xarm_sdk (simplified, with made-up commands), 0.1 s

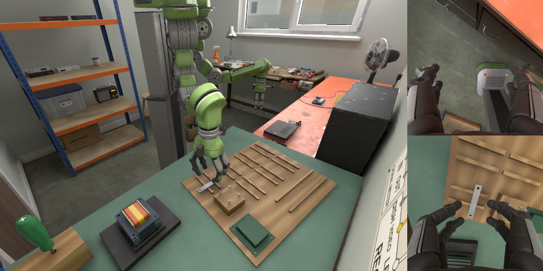R 259 -578 936, 1 0 -100, 92 -40 0, 45, tips 19 -31 146, 18 30 147, -18 30 146, -18 -30 147. L 449 251 846, 0 0 -100, 0 -100 0, 126, tips 18 74 147, 18 -74 147, -18 -74 147, -18 74 147. Base. Camera 349 -1036 1378, -19 82 -54, 98 21 -3
right.set_servo_cartesian([258.7, -578.1, 935.8, 179.7, -0.1, 66.6])
right.set_gripper_position(305)
right.move_thumb(18.6, -31.2, 146.2)
right.move_index(18.4, 30.1, 146.8)
right.move_middle(-18.4, 30.1, 146.3)
right.move_ring(-18.4, -30.3, 146.6)
left.set_servo_cartesian([449.3, 251.1, 845.8, -179.9, 0.0, -0.1])
left.set_gripper_position(850)
left.move_thumb(18.4, 74.0, 146.6)
left.move_index(18.4, -74.1, 146.5)
left.move_middle(-18.4, -74.1, 146.5)
left.move_ring(-18.4, 74.1, 146.5)
base.move(0.0, 0.0, 0.0)

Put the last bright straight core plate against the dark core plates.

right.set_servo_cartesian([261.2, -580.7, 936.1, 179.8, -0.1, 83.7])
right.set_gripper_position(520)
right.move_thumb(18.6, -48.7, 146.2)
right.move_index(18.4, 48.6, 146.7)
right.move_middle(-18.4, 49.1, 146.3)
right.move_ring(-18.4, -48.3, 146.6)
left.set_servo_cartesian([449.4, 250.9, 845.8, -179.9, 0.0, -0.1])
base.move(0.1, 0.0, 0.0)
